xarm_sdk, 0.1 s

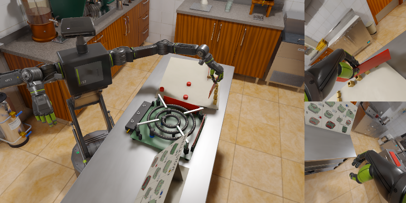R 442 -285 1166, 0 0 -100, 100 0 0, 24, tips 15 28 125, 23 66 125, 6 66 125, -10 40 66, -22 39 59. L 439 730 1057, 7 6 -100, -80 -59 -9, 0, tips 15 -40 124, 24 -52 126, 6 -53 125, -10 -42 56, -22 -42 51. Base. Camera 1315 -268 1948, -65 39 -65, 49 87 3
right.set_servo_cartesian([442.4, -285.0, 1165.6, -180.0, -0.2, 89.9])
right.set_gripper_position(209)
right.move_thumb(15.3, 27.5, 124.6)
right.move_index(23.4, 66.2, 125.0)
right.move_middle(6.3, 66.1, 125.1)
right.move_ring(-9.7, 40.2, 65.7)
right.move_little(-21.5, 39.3, 59.4)
left.set_servo_cartesian([439.4, 729.6, 1057.2, -174.7, 0.3, -53.7])
left.set_gripper_position(0)
left.move_thumb(15.2, -39.6, 124.0)
left.move_index(24.3, -51.8, 125.5)
left.move_middle(6.2, -53.0, 124.6)
left.move_ring(-9.9, -42.5, 55.8)
left.move_little(-21.9, -42.2, 50.7)
base.move(0.0, 0.0, 0.0)

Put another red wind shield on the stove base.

right.set_servo_cartesian([441.3, -284.9, 1166.0, -180.0, -0.1, 89.9])
right.set_gripper_position(212)
right.move_thumb(14.5, 27.2, 124.7)
right.move_index(23.4, 66.2, 124.9)
right.move_ring(-9.7, 40.2, 65.8)
right.move_little(-21.4, 39.3, 59.4)
left.set_servo_cartesian([438.4, 729.8, 1058.0, -174.7, 0.2, -53.7])
left.move_thumb(17.1, -58.4, 116.5)
left.move_index(21.4, -41.9, 121.5)
left.move_middle(5.9, -45.4, 120.8)
left.move_ring(-10.0, -42.7, 55.6)
left.move_little(-21.5, -42.2, 50.7)
base.move(7.6, -10.9, -0.6)
